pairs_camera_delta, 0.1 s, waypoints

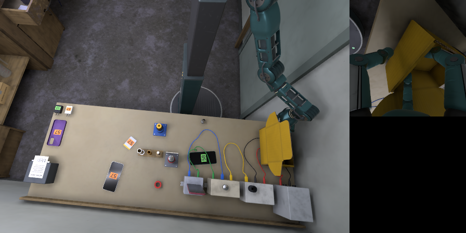R 617 77 1038, -7 65 76, -5 76 -65, 61, tips 0 -39 152, 33 19 152, -34 19 153. Base. Camera 1072, 1 -30 -95

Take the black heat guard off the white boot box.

position x=+0 y=-4 z=-14 rotation rx=+0.0 ry=-0.1 rz=-0.5 grip=+1 thumb thumb_x=+0 thumb_y=+0 thumb_z=+0 index index_x=+0 index_y=+0 index_z=+0 middle middle_x=-1 middle_y=+1 middle_z=+0 | base forward=+1 left=+0 turn_left=+0.0
